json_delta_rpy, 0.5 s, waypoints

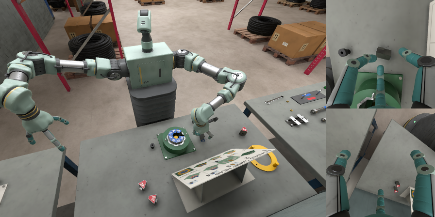R 385 -521 1153, 0 0 -100, 0 100 0, 142, tips 0 -82 147, 71 41 147, -71 41 147. L 435 224 922, -11 31 -95, 88 47 5, 46, tips 0 55 147, 16 -10 147, -16 -10 147. Base. Camera 860 -167 1702, -65 21 -73, 30 95 0

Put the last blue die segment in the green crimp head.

{"right": {"position": {"x": 0.0, "y": 0.1, "z": 0.0}, "rotation": {"roll": 0.0, "pitch": -0.1, "yaw": 0.0}}, "left": {"position": {"x": 9.3, "y": 7.1, "z": 6.7}, "rotation": {"roll": -18.5, "pitch": 20.1, "yaw": -49.1}, "thumb": {"thumb_x": 0.0, "thumb_y": 0.8, "thumb_z": 0.1}, "index": {"index_x": 0.2, "index_y": -0.2, "index_z": -0.6}, "middle": {"middle_x": 0.1, "middle_y": 0.0, "middle_z": 0.0}}, "base": {"forward": -0.1, "left": 0.1, "turn_left": 0.0}}
